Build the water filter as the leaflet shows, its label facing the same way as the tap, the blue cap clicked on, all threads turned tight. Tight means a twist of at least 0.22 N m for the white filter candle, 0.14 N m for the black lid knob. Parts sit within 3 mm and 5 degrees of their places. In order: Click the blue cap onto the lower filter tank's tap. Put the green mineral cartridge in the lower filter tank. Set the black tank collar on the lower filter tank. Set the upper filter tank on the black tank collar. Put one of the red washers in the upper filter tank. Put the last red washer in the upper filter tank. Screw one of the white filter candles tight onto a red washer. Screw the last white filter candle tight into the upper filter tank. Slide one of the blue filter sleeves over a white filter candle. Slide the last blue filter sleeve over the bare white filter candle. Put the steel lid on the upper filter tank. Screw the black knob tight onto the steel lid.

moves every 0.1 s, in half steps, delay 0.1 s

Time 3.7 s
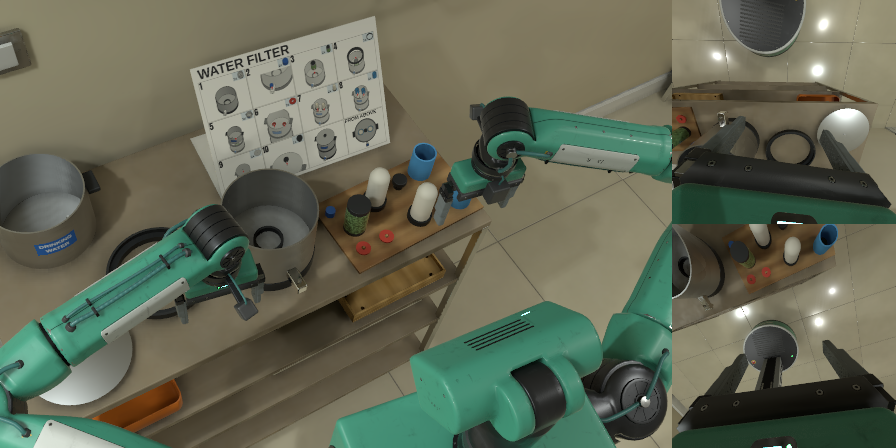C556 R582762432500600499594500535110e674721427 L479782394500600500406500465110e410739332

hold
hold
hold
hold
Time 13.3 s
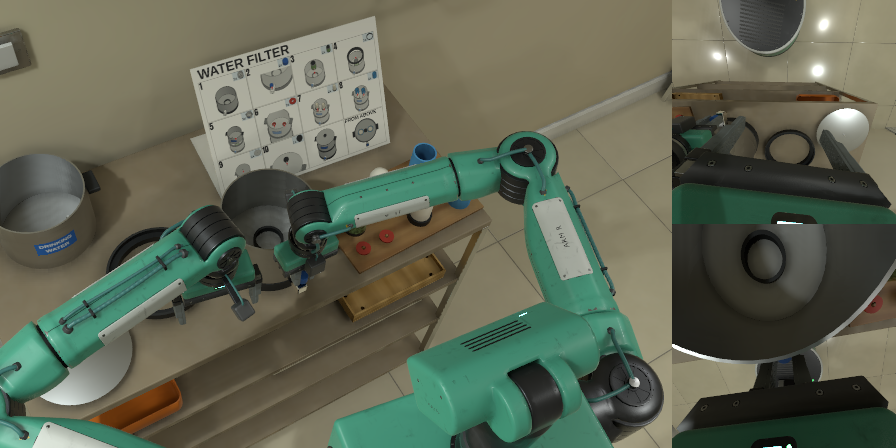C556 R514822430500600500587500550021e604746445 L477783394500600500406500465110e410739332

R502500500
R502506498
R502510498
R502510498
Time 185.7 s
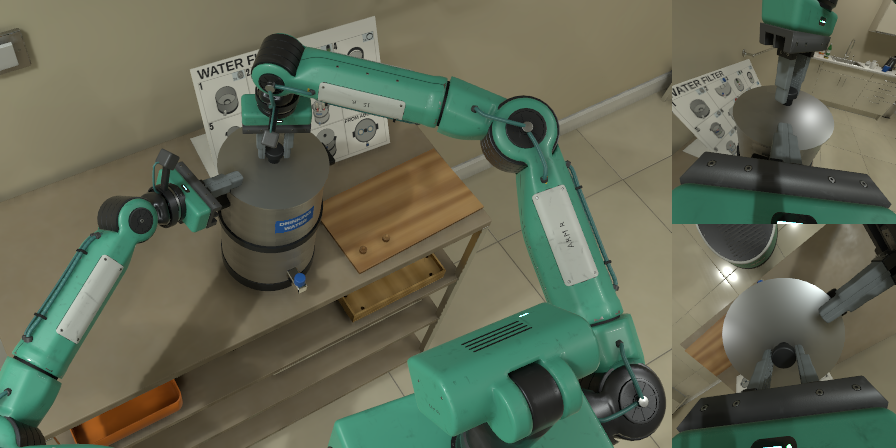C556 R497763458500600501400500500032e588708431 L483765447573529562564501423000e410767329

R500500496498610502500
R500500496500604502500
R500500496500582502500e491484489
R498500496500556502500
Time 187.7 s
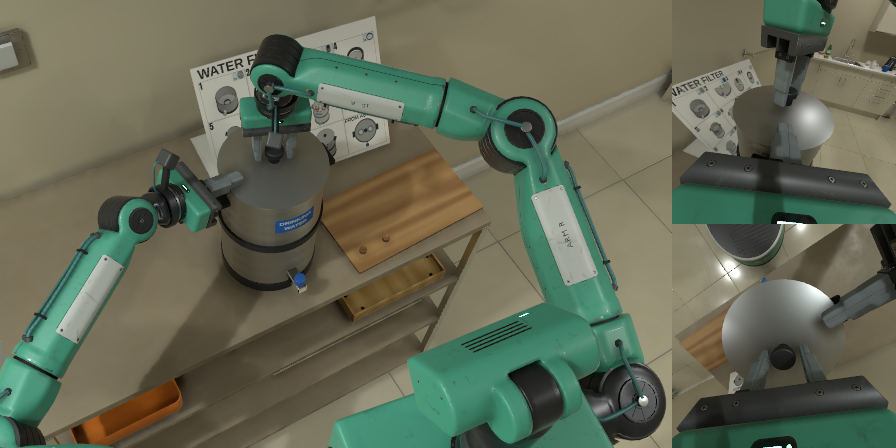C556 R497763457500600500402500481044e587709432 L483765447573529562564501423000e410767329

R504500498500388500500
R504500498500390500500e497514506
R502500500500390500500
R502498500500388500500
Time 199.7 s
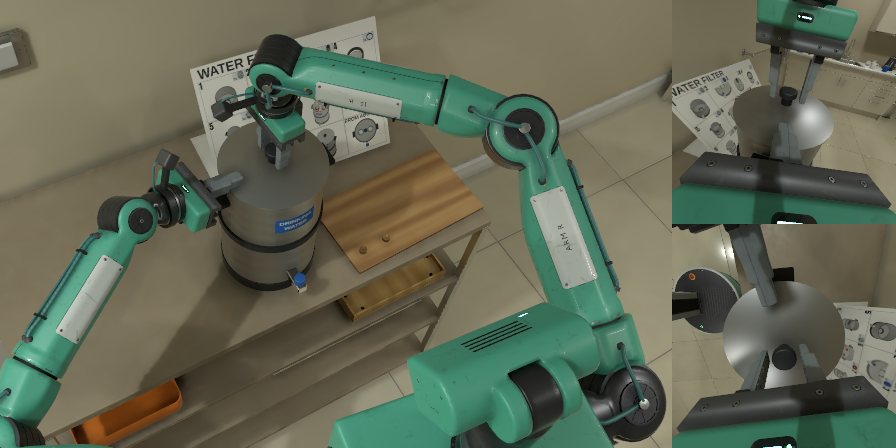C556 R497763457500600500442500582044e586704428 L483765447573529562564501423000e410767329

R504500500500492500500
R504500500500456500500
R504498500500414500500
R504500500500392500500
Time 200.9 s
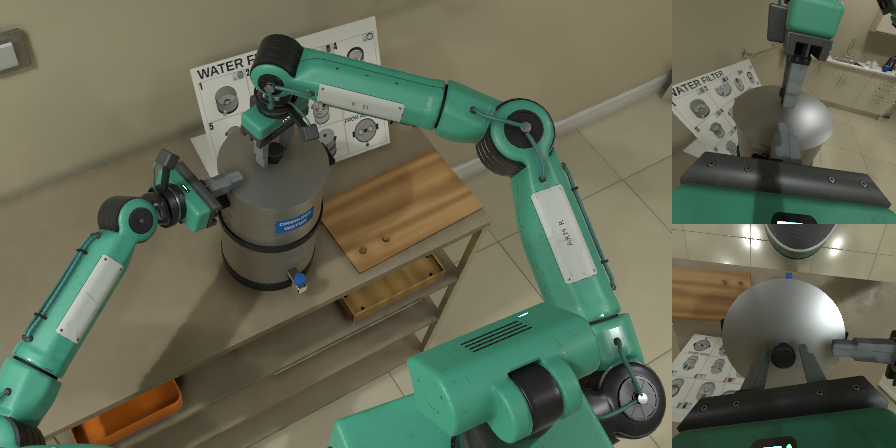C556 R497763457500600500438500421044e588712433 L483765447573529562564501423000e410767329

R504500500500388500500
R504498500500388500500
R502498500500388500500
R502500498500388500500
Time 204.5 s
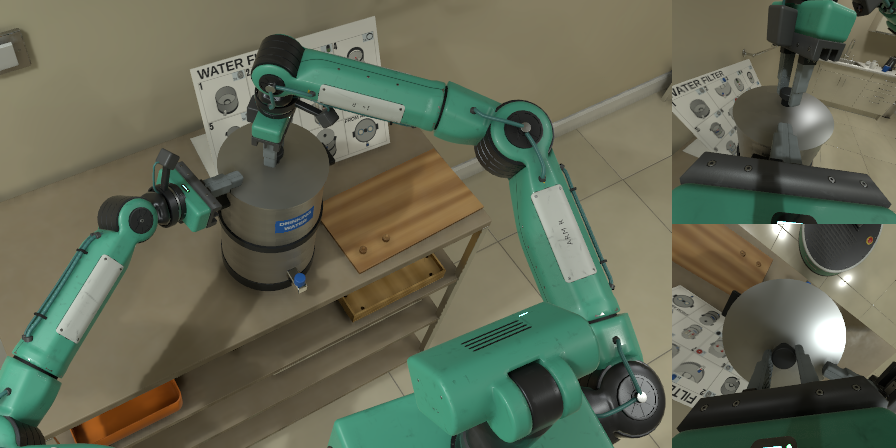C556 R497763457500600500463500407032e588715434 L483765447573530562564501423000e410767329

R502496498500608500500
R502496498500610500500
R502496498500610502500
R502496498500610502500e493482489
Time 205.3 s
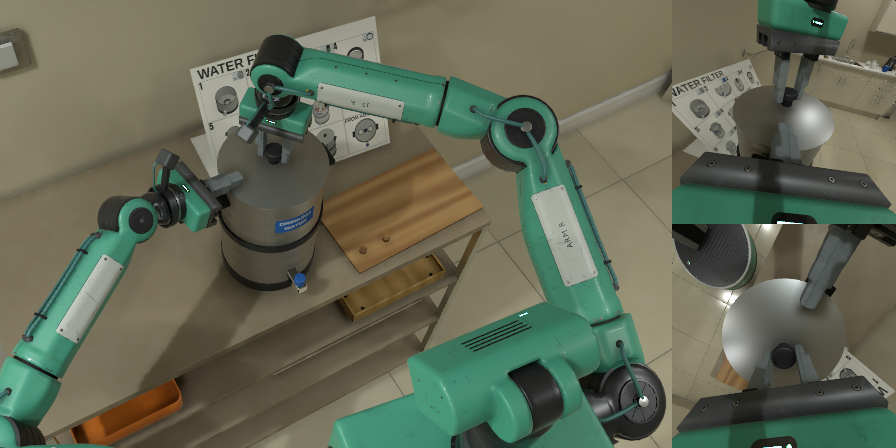C556 R497763458501600500408500539032e587707431 L483765447573529562564501423000e410767329

R500502498500560502500
R500504498500538502500
R500504498500528502500
R500504498502520502500
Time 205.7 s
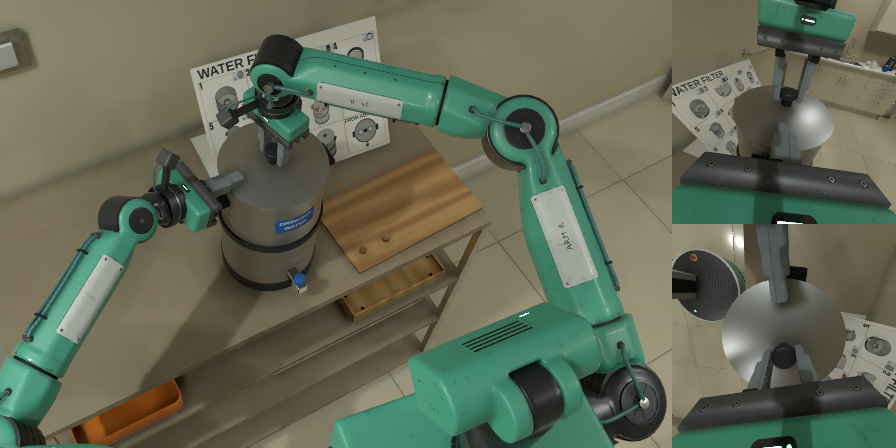C556 R497763457501600500430501572032e587705429 L483765447573530562564501423000e410767329

hold
hold
hold
R502500500 L504496500
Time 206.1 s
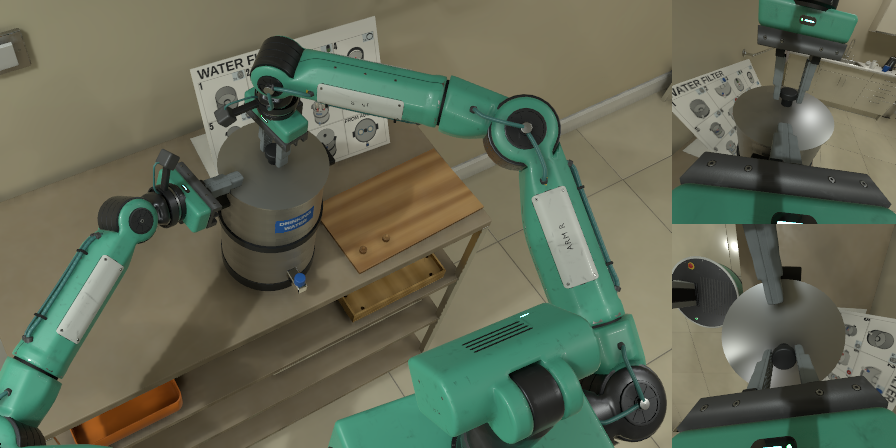C556 R497763457500600501435500576032e587705429 L483765447573529562564501423000e410767329

R502496500 L504482500
R500496502 L504480500
hold
R502496498500500502500
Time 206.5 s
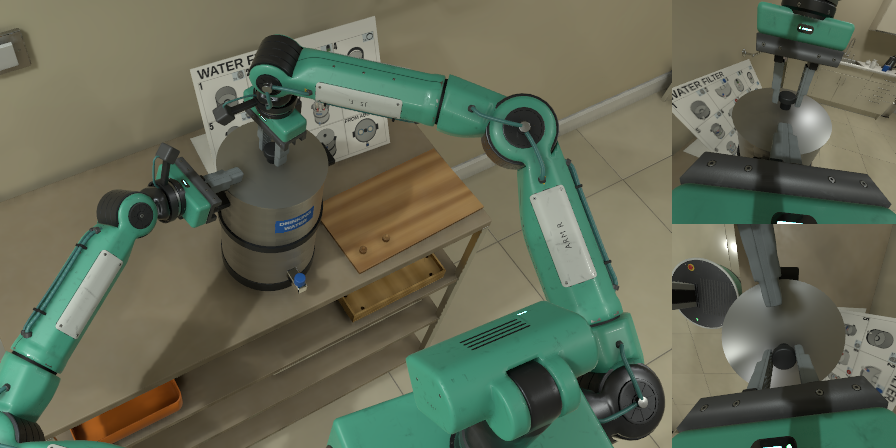C556 R497763458500600501436500576032e587705429 L483762447573531561564500423000e410765330

hold
R504496500 L504498498
R504496500500500500500
hold
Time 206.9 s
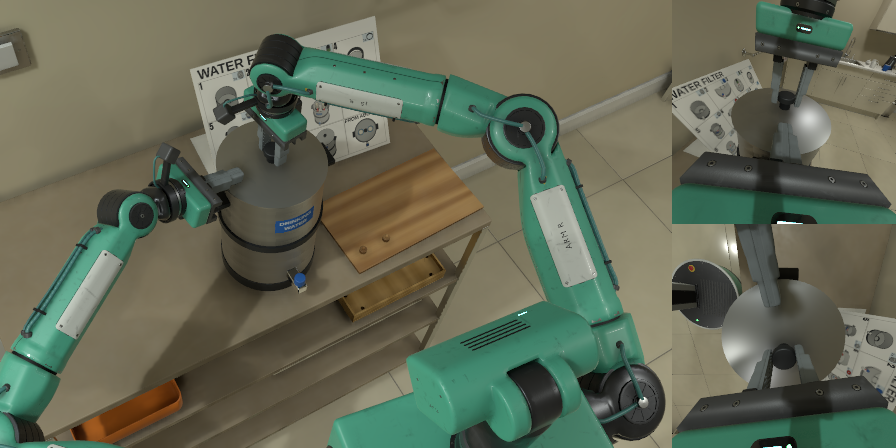C556 R497763458500600500435500576032e587705429 L483762447573531561564500423000e410765330

hold
hold
hold
L506498499
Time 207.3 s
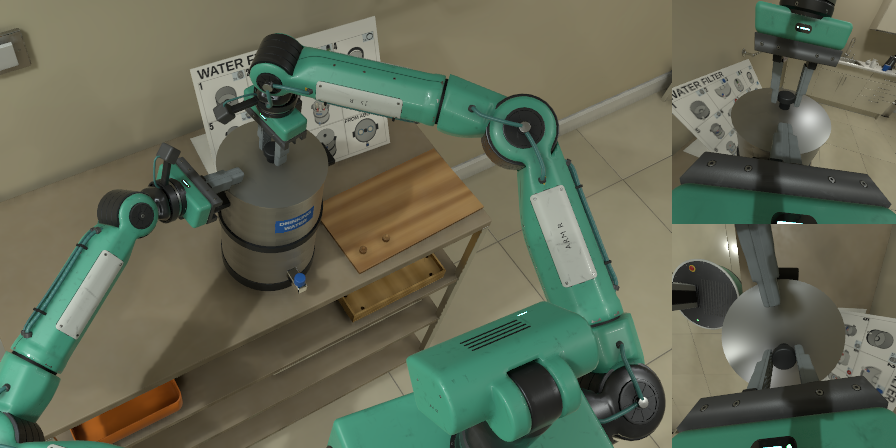C556 R497763458500600500436500576032e587705429 L483762447573531561564500423000e410765330

hold
hold
L504498500
hold
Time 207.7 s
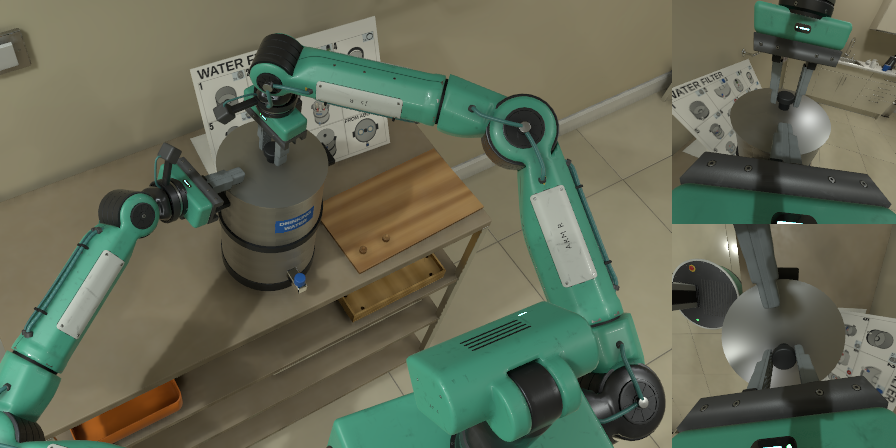C556 R497763458500600500435500576032e587705429 L484762447573531561564500423000e410765330

hold
R504498496
hold
hold
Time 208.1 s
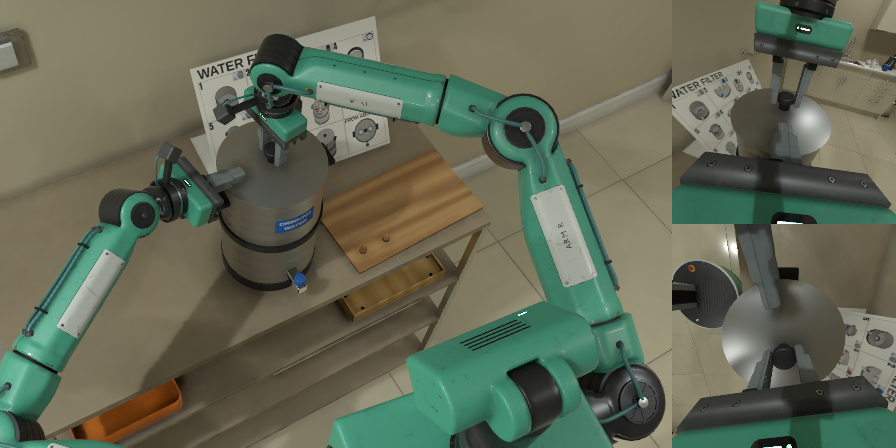C556 R497763458500600500436500577032e587705429 L484762447573531561564500423000e410765330

R502496496
hold
hold
hold
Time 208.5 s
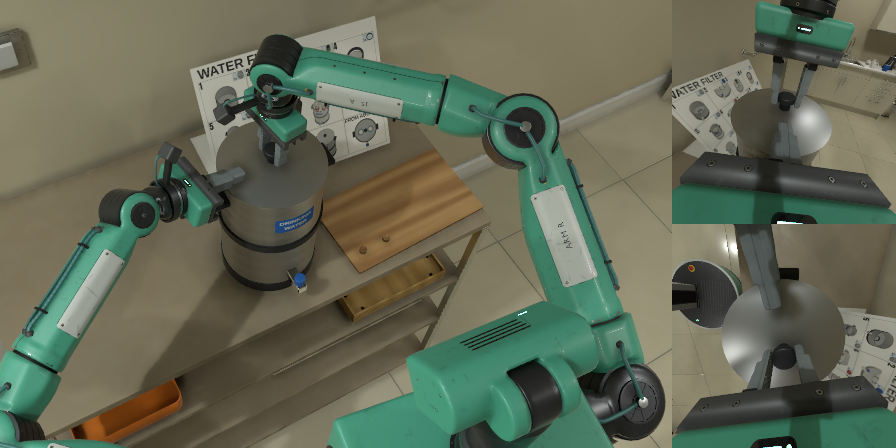C556 R497763458500600500436500577032e587705429 L484762447573531561564500423000e410765330

hold
hold
R504494496
hold
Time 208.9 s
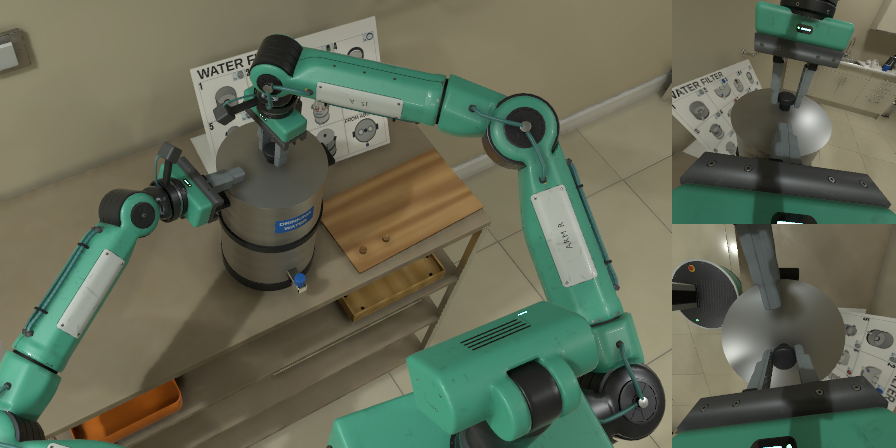C556 R497763458500600500436500577032e587705429 L484762447573531561564500423000e410765330

hold
hold
R502500498 L502480498e500490504
R502502496500500500512 L503458494500500500540e498478504
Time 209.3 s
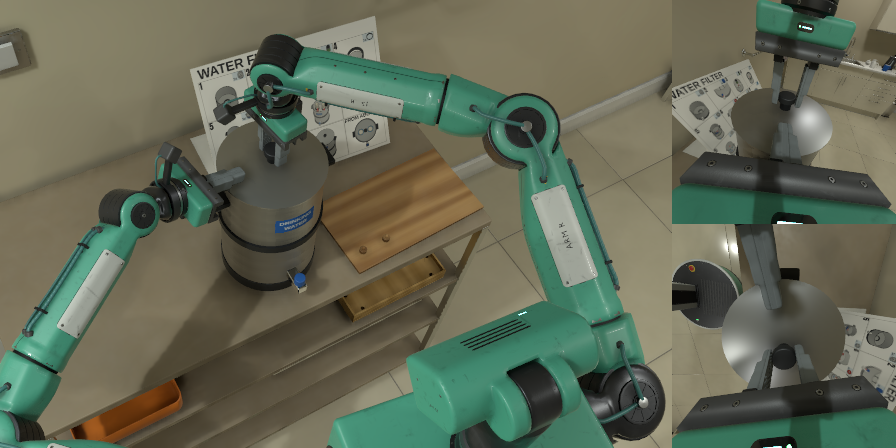C556 R497763457500600500436500577032e587704429 L484762447573531561564500423000e410765330

R504502496 L494442479500500500540
R504496496 L484438458500500500540
R502484498 L469452432500500500537
R502470496 L457472413
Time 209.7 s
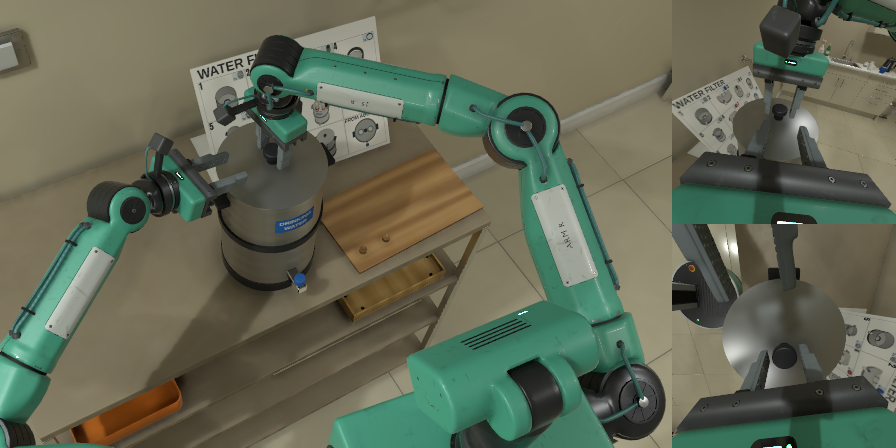C556 R497763457500600500436500577044e587705429 L482752443573531561564500423041e408760327

R504456496 L452492405
R511446495500500500516 L453504407
R527448489 L463512426
R546454481 L477514449
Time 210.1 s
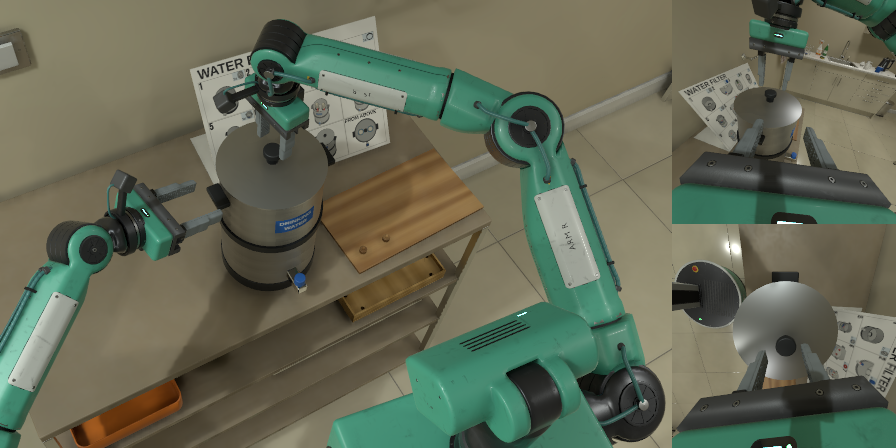C556 R498754456500600500436500577059e587702427 L470750422573531561565500424060e405758306

R567462471 L491508475
R582470464e581462498
R591482459 L504498498
R593494453
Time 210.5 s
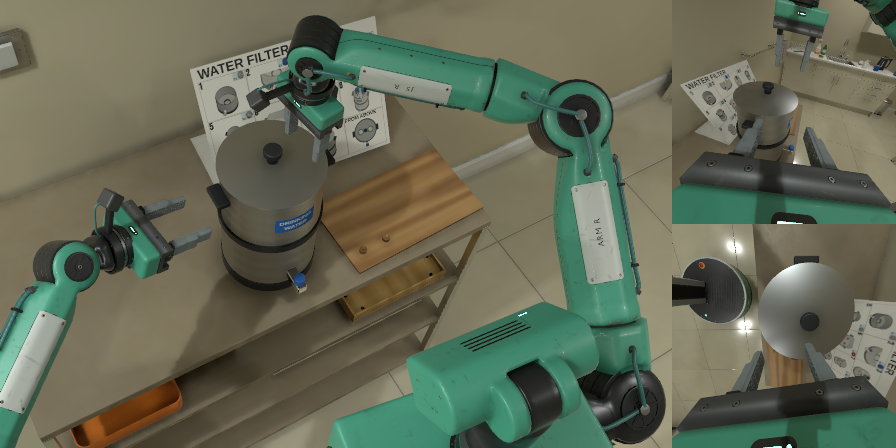C556 R512747451500600501436499577060e601694427 L468751418573531561564500423060e405757297

R591506455
R585514458
R572518465
R559516472
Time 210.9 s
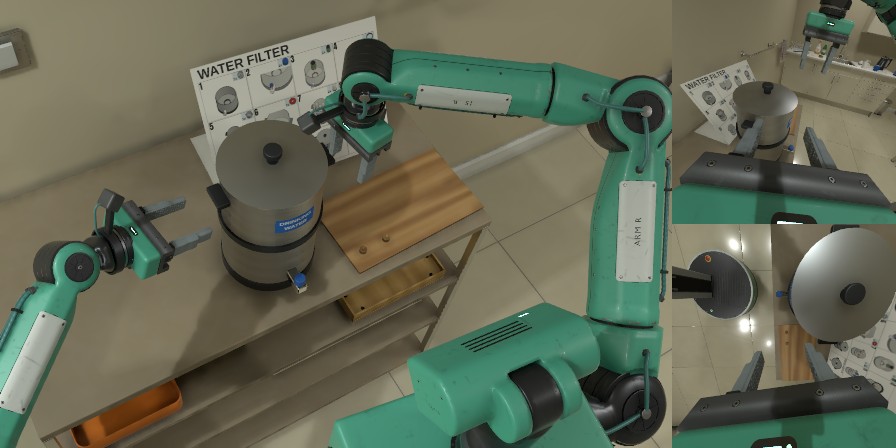C556 R530749442500600501436499577060e621690427 L468751417573531561564500423060e405757297

R544512478
R532508485
R517502492
R506500497500500500500
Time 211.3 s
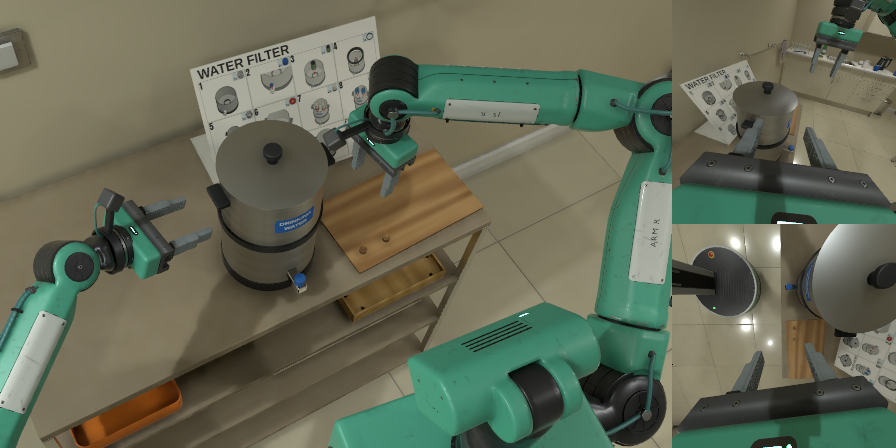C556 R538751438500600500436500577060e631690427 L468751417573531561564500423060e405757297

hold
hold
R504498498
hold
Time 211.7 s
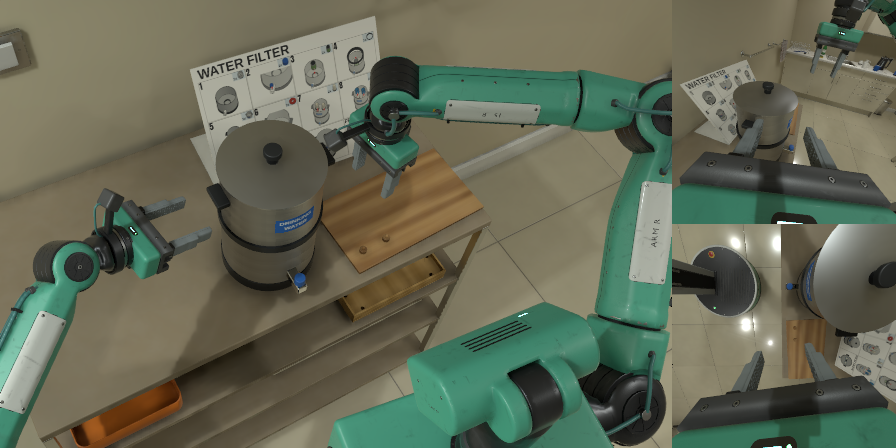C556 R538751438500600500436500577060e632690427 L468752417573531561564500423060e405757297

hold
hold
hold
hold
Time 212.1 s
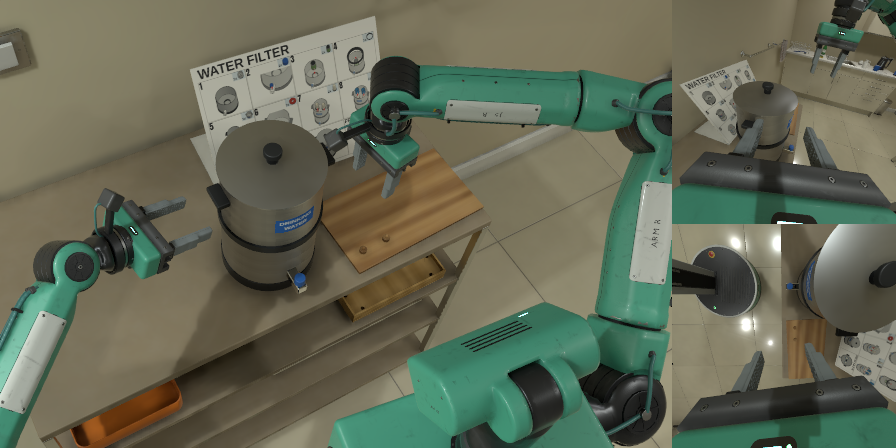C556 R539751438500600500436500577060e632690426 L468751417573531561564500423060e405757297

hold
hold
hold
hold
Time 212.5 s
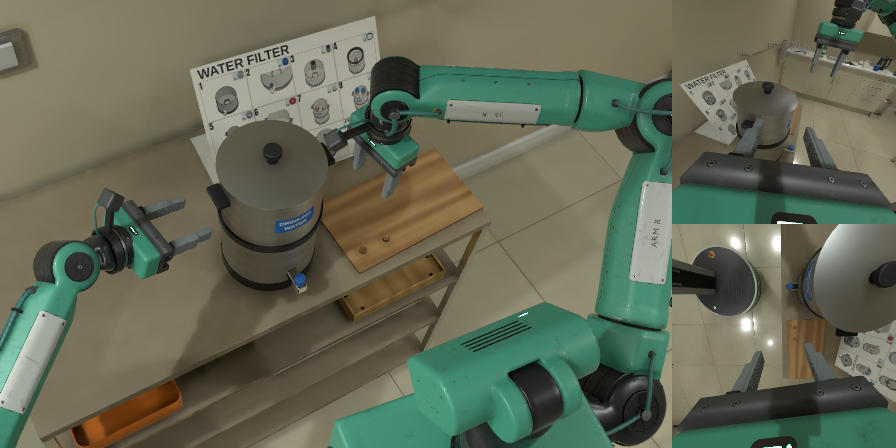C556 R538751438500600500436500577060e632690427 L468751417573531561564500423060e405757297

hold
hold
hold
hold
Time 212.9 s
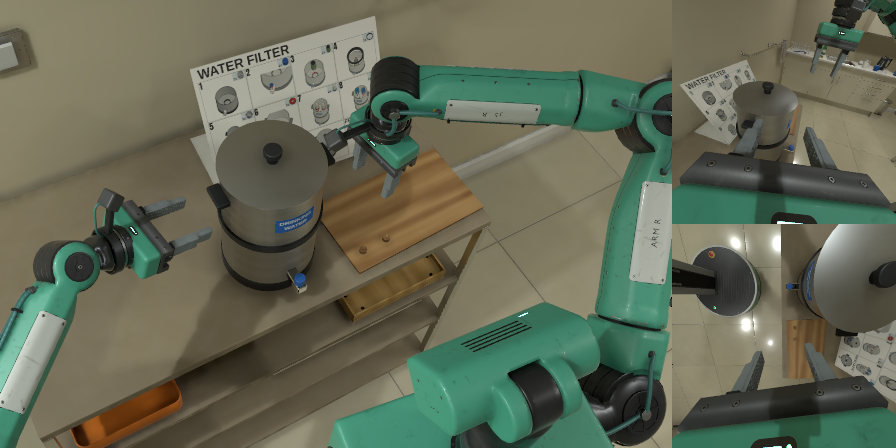C556 R538751438500600500436500577060e632690427 L468751417573531561564500423060e405757297

done
